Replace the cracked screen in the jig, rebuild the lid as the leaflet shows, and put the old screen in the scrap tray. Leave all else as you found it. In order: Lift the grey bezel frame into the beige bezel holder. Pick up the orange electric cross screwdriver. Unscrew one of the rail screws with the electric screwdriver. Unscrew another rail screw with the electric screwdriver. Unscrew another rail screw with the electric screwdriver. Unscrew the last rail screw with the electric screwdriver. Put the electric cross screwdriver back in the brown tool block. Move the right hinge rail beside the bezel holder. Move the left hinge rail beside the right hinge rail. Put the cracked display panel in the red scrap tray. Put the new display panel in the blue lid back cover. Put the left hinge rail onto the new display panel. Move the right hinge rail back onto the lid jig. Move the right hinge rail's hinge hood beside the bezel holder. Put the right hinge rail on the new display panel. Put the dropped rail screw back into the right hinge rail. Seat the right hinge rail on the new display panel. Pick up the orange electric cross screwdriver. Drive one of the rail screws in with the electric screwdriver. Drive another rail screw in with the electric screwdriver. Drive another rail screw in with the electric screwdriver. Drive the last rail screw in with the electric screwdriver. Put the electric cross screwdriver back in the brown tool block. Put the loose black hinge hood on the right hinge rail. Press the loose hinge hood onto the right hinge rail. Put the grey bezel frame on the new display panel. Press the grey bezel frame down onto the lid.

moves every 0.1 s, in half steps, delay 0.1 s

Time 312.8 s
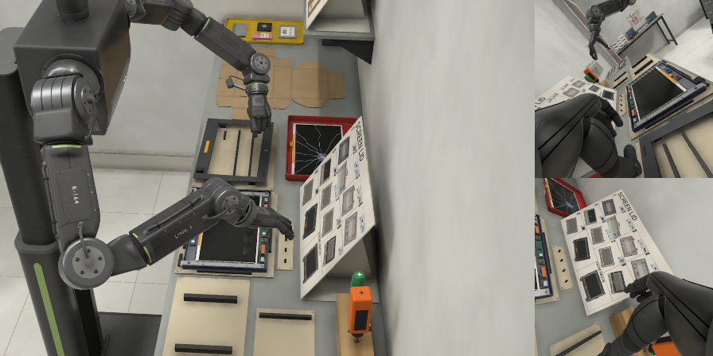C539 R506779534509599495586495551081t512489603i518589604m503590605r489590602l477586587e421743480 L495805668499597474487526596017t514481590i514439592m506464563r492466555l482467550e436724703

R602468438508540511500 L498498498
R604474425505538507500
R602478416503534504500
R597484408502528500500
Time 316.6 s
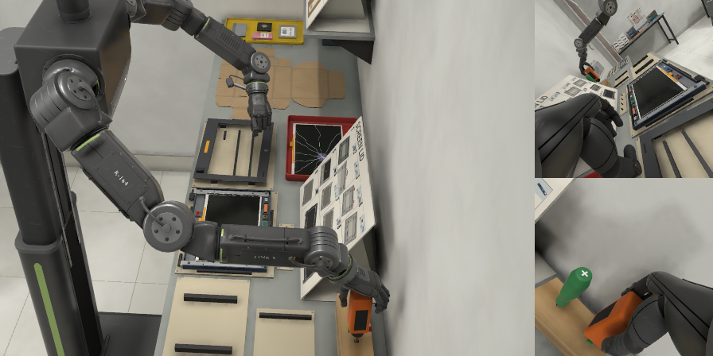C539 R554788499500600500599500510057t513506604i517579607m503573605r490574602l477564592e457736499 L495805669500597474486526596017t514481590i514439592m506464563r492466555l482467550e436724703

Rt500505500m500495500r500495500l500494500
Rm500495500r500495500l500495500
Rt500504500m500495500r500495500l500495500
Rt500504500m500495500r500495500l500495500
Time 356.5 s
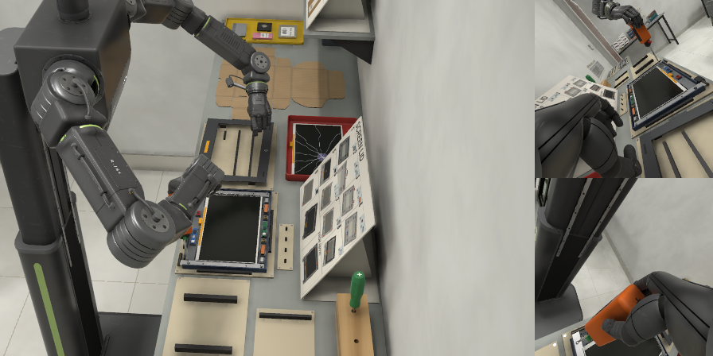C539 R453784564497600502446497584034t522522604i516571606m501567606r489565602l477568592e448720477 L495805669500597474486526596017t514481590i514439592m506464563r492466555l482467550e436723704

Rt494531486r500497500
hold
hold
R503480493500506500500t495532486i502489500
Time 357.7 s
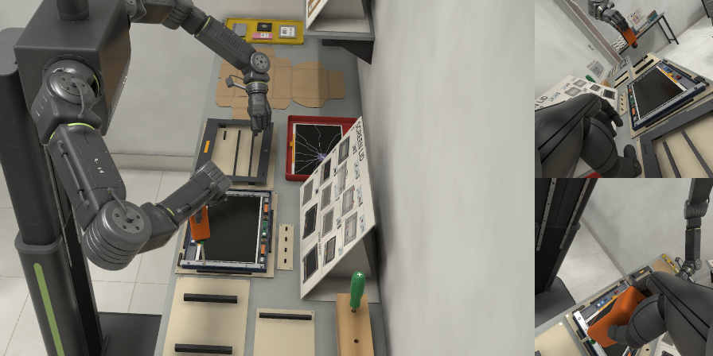C539 R465777552497600503474496597036t512520604i517569607m501568606r489568602l477568592e439713469 L495805669500597474486526596017t514481590i514439592m506464563r492466555l482467550e437723704

R549486446500546500500
R549486446502546500500
R548486444502546500500
R548488444500546500500
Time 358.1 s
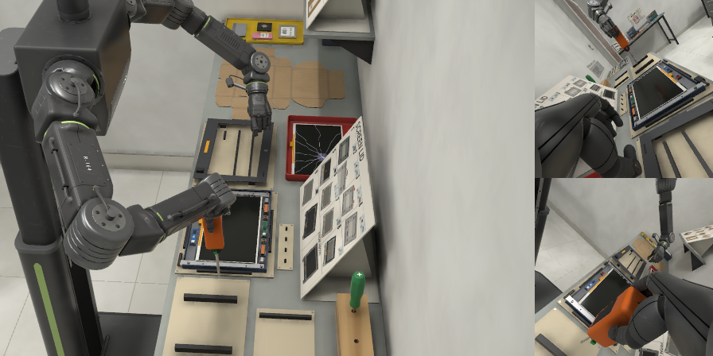C539 R474775543497600504502496600036t511520604i517569607m501568606r489569602l477568592e433708464 L495805669500597474486526596017t514481590i514439592m506464563r492466555l482467550e437724704

R549488446500546500500
R549488446500546500500
R547486446500546500500
R549486446500546498500i501492499r500495499
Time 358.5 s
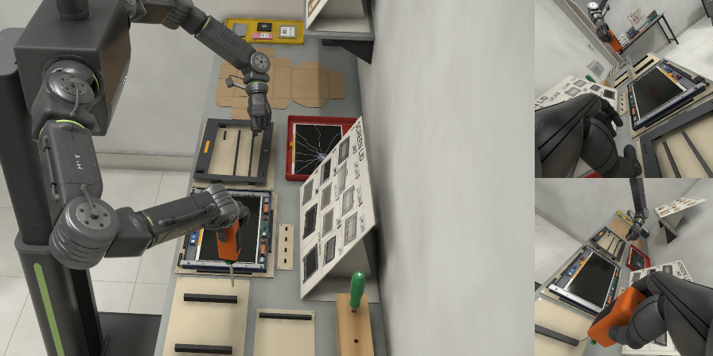C539 R483773534498600505528496596036t511520604i517569607m501568606r489569602l477568592e428705462 L495805669500597474486526596017t514481590i514439592m506464563r492466555l482467550e437724704

R549486446500546500500
R549486446500546500500
R549486446500546500500
R547486446500546498500
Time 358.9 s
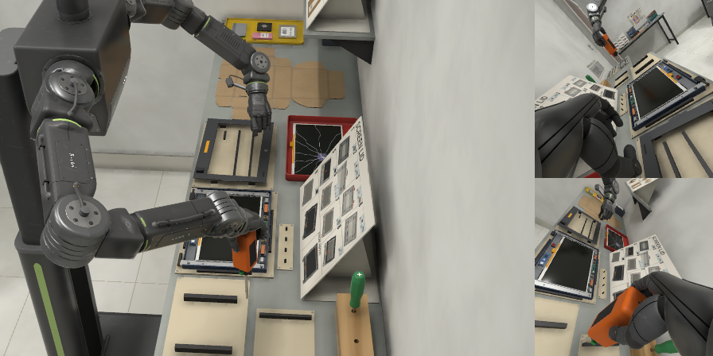C539 R491771524499600506553496584036t511520604i517569607m501569606r489569602l477568592e425703461 L495805669500597474486526596017t514481590i514439592m506464563r492466555l482467550e437723704

R549486446500546498500
R547486446500544500500
R549486446500544500500
R551486448500546500500
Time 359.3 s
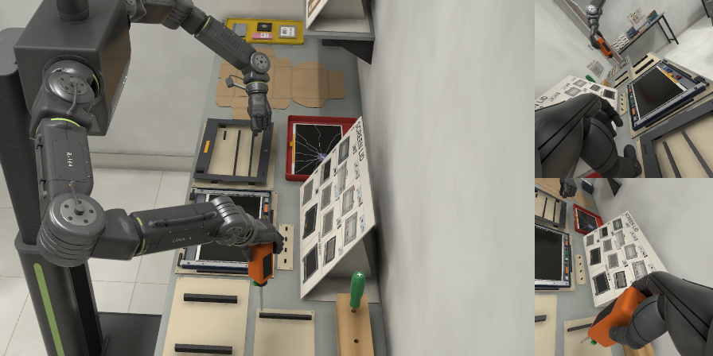C539 R500770515500600506574496567036t511520604i517569607m501569606r489569602l477568592e424702460 L495805669500597474486526596017t514481590i514439592m506464563r492466555l482467550e437723704

R553486449500546498500
R562488450500546498500
R570488452500546498500e532504510
R585490453500546500500e550508517
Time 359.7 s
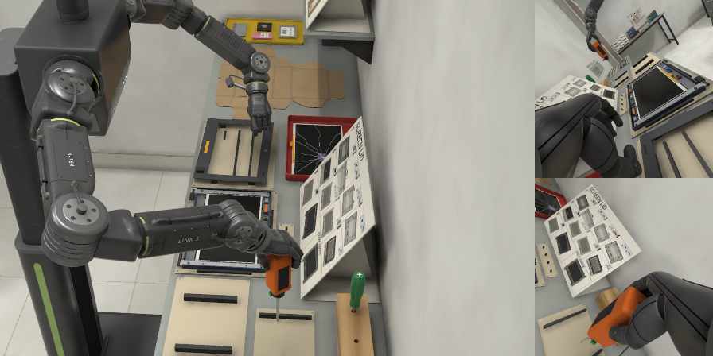C539 R510768506502600506589496545036t510520604i517569607m501569606r489569602l477568592e425702461 L495805669500597474486526596017t514481590i514439592m506464563r492466555l482467550e437723704

R600490459500544500500
R614492468500538500500t502533486
R624494479498532498500
R626496488498526498500
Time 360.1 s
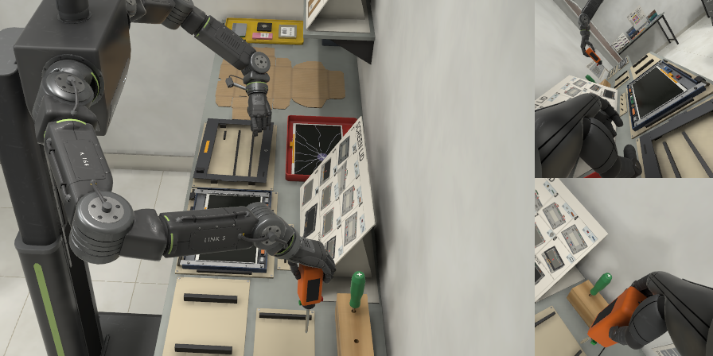C539 R528767499502600506598496521036t511520604i517569607m501569606r489570602l477568592e435704464 L495805669500597474486526596017t514481590i514439592m506464563r492466555l482467550e437723703

R621498493498524498500
R604498499498518498500
R579498499498514498500
R547496501e546502538
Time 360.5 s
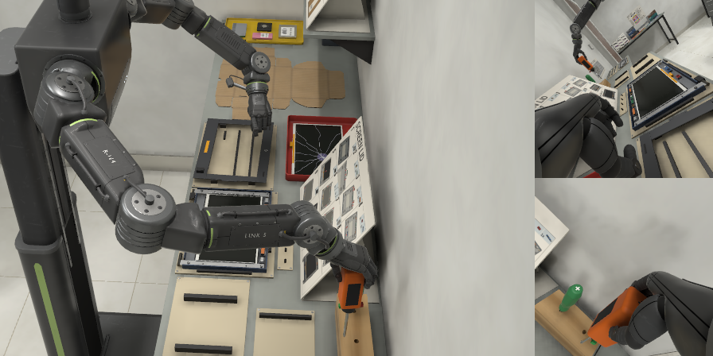C539 R550767498503600505600497508036t511520604i518569607m501569606r489570602l477568592e453709477 L495805669500597474486526596017t514481590i514439592m506464563r492466555l482467550e436723704

R520496500
hold
hold
R496496501500500498500
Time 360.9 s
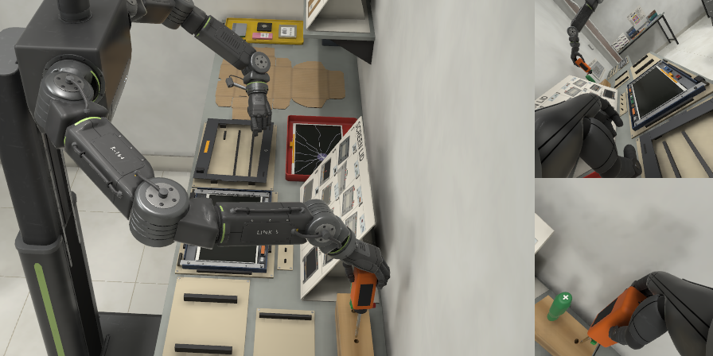C539 R553767498503600505600497506036t511520604i518569607m501569606r489570602l477568592e456708479 L495805669500597474486526596017t514481590i514439592m506464563r492466555l482467550e436723704

hold
hold
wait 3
Rt503533486r500495500
hold
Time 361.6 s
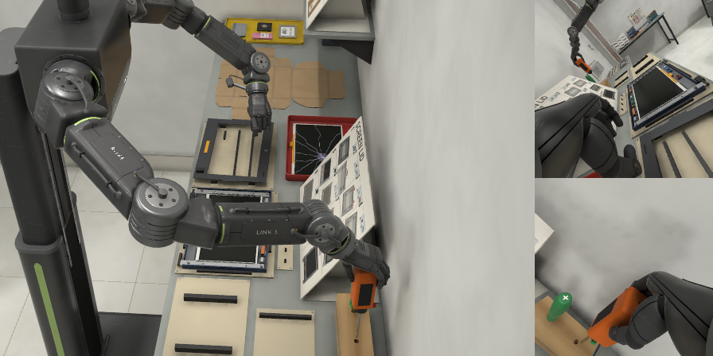C539 R553767498504600505600496506036t511520604i518569607m501569606r489570602l477568592e456708479 L495805669500597474486526596017t514481590i514439592m506464563r492466555l482467550e436723704

hold
R501508506
R504518509
R504528509
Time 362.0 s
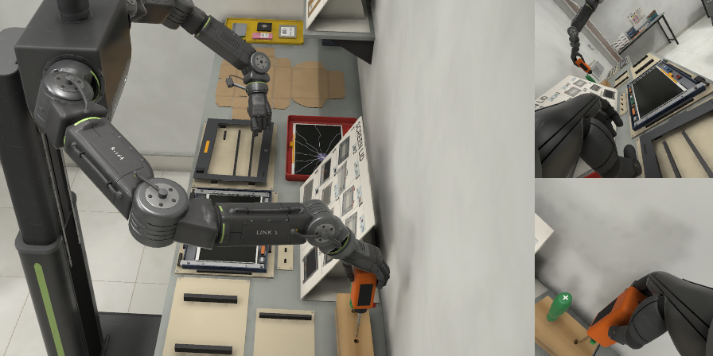C539 R553768498504600505600496506036t512520604i518569607m501569606r488569602l477568592e456708479 L495805669500597474486526596017t514481590i514439592m506464563r492466555l482467550e436723704

R501532508
R498542502
R496554501 L496498501
R496562501
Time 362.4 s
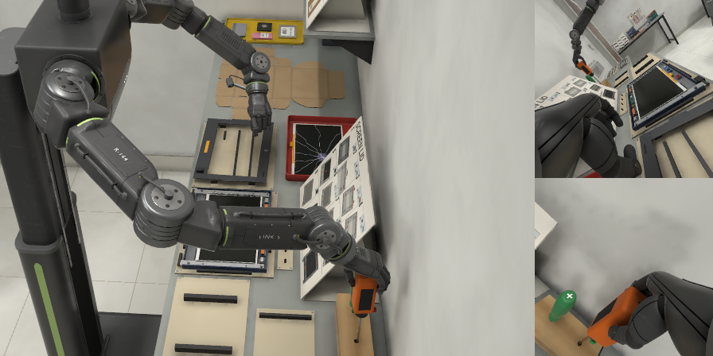C539 R554774500504600505600496506036t512520604i518569607m501569606r488569602l477568592e457711481 L495805669500597474486526596017t514481590i514439592m506464563r492466555l482467550e436723704

R496564499
R496554501
R496544501t501526490i500494500m502486497r500496500
R496526501t500509498i500498500m501495499r500499500
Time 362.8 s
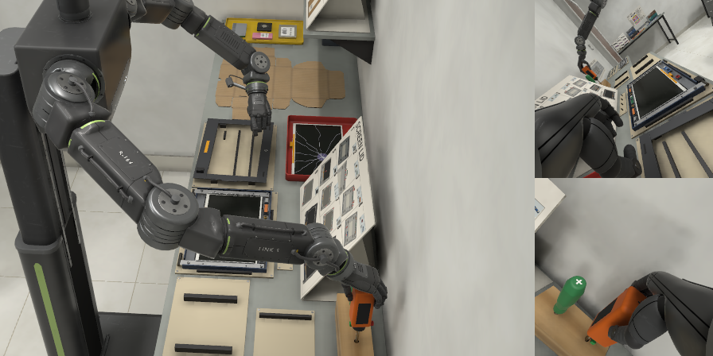C539 R554785499504600505600496506036t512520604i518569607m501569606r488569602l477568592e459717485 L495805669500597474486526596017t514481590i514439592m506464563r492466555l482467550e436723704

Rt500499500i500501500m500501500r500501500 L498498500
Rt500499500i500501500m499501500r500501500l500502500
Rt500499500i500502500m499502500r500502500l500503500
Rt500499500i500503501m500502500r500503500l500503500
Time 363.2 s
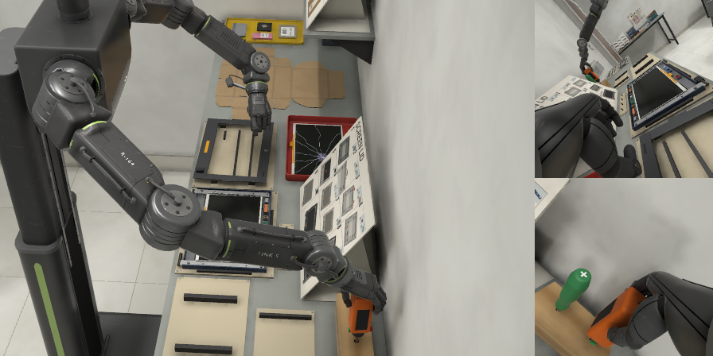C539 R554788499504600505600496506041t512517605i517571607m501571607r488571602l476570592e459719487 L495805669500597474486526596017t514481590i514439592m506464563r492466555l482467550e436723704

Rt500494500i500507501m500505500r500506500l500506500
Rt501483499i500512499m501509499r501510500l501507499
Rt501480500i500513497m501512499r501513500l501509497
Rt501485500i500510497m502507499r501508500l500507497
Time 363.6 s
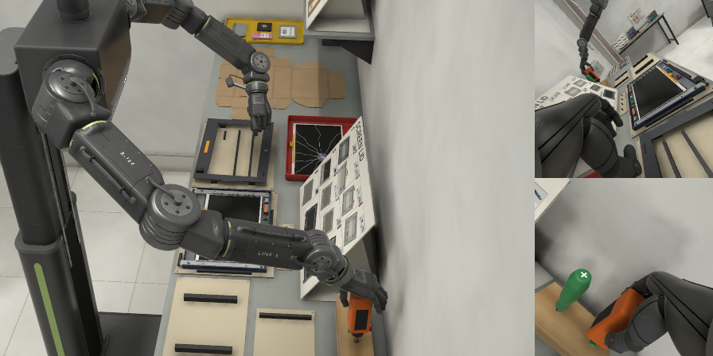C539 R554788500504600505600496506059t512507605i517581607m502577606r489579603l477577591e459719487 L495805669500597474486526596017t514481590i514439592m506464563r492466555l482467550e436723704

Rr500502500
Rt500499500r500498500
Ri500504499m500499500
hold
Ri500502500
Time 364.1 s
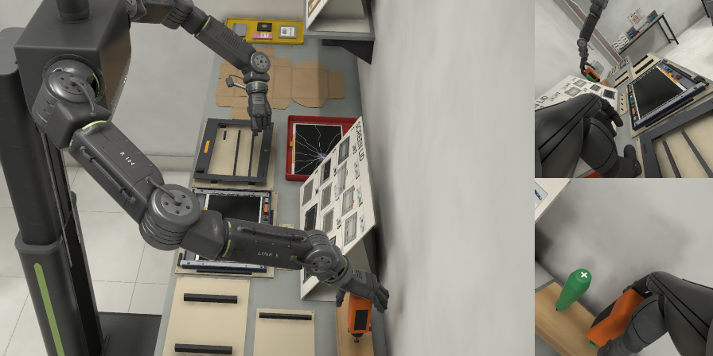C539 R554788500504600505600496506074t512497605i517585605m503582606r489583603l477580590e459719487 L495805669500597474486526596017t514481590i514439592m506464563r492466555l482467550e436723704

Ri500499500
Ri500497501
Ri500497501
R498494500i500496500
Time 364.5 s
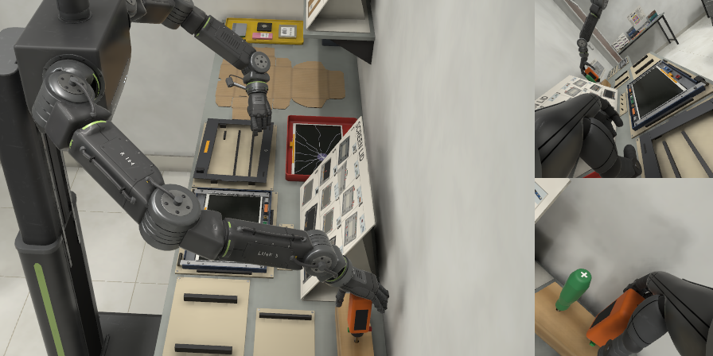C539 R554788500504600505600496506074t512497605i517586605m503582606r489583603l477581589e459719487 L495805669500597474486526596017t514481590i514439592m506464563r492466555l482467550e436723704

R498480500
R498462500
R496442501e494468479
R496432499e496464476
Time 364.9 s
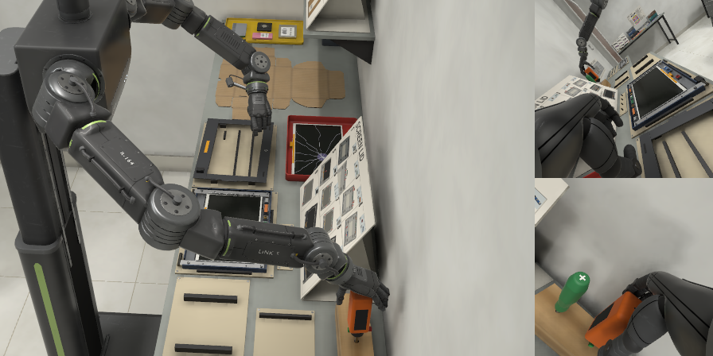C539 R554786500504600505600496506072t512497605i517582605m503582606r489583603l477581589e459718486 L495805669500597474486526596017t514481590i514439592m506464563r492466555l482467550e436723704

R496436499e496466480
R496448499
R498468500
R498484500
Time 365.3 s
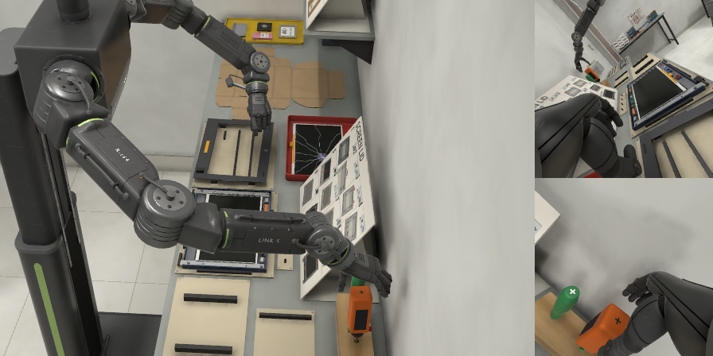C539 R553775499504600505600496506072t512497605i517582605m503582606r489583603l477581589e458711481 L495805669500597474486526596017t514481590i514439592m506464563r492466555l482467550e436723704

hold
hold
hold
Rm500499500
Rt500498500i499502500m500487497r500493500l500499500
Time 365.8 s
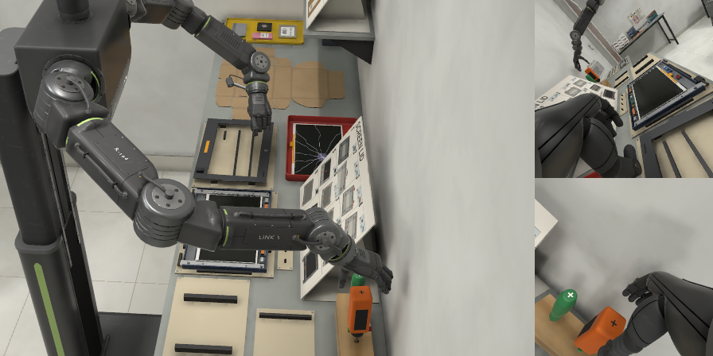C539 R554774500504600505600496506072t512497605i517582605m503582606r489583603l477581589e458711481 L495805669500597474486526596017t514481590i514439592m506464563r492466555l482467550e436723704

Rt500496499i497505499m501469487r501470493l502484503
Rt500494499i496506499m502459468r502455474l505460494
Rt500494499m502471464r502461459l505453472
Ri498502499m501486474r502480464l503470459
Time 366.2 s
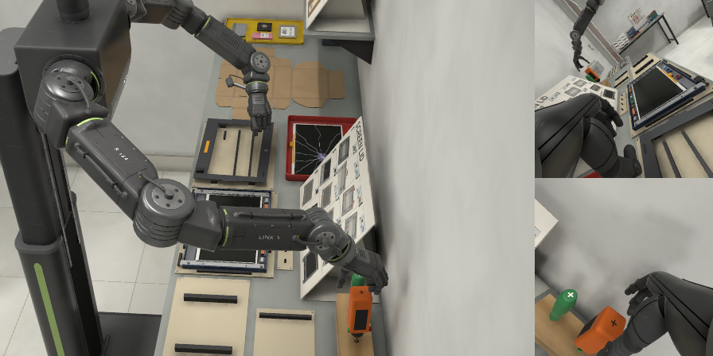C539 R554774500504600505600496506061t512492604i514588604m504544584r490544587l480552590e458711481 L495805669500597474486526596017t514481590i514439592m506464563r492466555l482467550e436723704

Rr501495480
Rm500498494l500502486
Rr500500495l500501495
hold
